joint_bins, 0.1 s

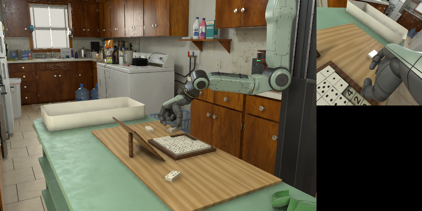R joints 6 -10 106 -25 -67 61, 507 -104 57, 16 11 -98, 52 -86 -1, 16, tips 22 31 129, 23 81 131, 8 52 89, -13 48 79. Torso joints 823. Camera 816 1125 446, -20 -95 -22, -98 21 0

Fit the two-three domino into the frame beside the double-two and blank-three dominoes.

144 126 130 144 135 98 36 128 128 128 128 128 128 128 128 128 128 128 128 128
